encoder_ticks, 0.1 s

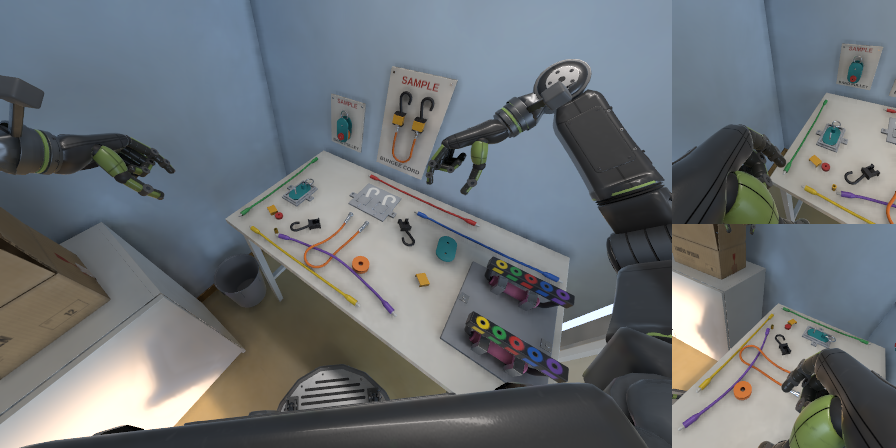R joints 67 56 -41 82 111 -97 -18, 458 -281 1070, -37 21 -91, 56 82 -4, 37, tips 15 10 125, 15 81 125, 6 43 75, -10 40 66, -22 39 60. L joints 69 80 -49 112 91 -63 48, 474 300 1107, 6 -51 -86, -100 -10 -1, 39, tips 15 -9 125, 15 -83 125, 6 -43 75, -10 -40 66, -21 -39 60. Torso joints 422. Base. Head -5 50. Camera 99 -7 1386, 64 -6 -77, -9 -100 0
2812,2683,1577,2985,3306,944,1840,37,15,10,125,15,81,125,6,43,75,-10,40,66,-22,39,60,2832,2957,1487,3323,3088,1335,2589,39,15,-9,125,15,-83,125,6,-43,75,-10,-40,66,-21,-39,60,422,0,0,2048,1991,2617

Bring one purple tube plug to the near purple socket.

2787,2659,1566,2981,3331,902,1779,26,15,20,125,15,76,125,6,43,75,-10,40,67,-21,39,60,2832,2957,1487,3323,3088,1335,2589,25,15,-20,124,15,-72,125,6,-43,75,-11,-40,67,-21,-39,60,422,0,0,2048,1991,2617
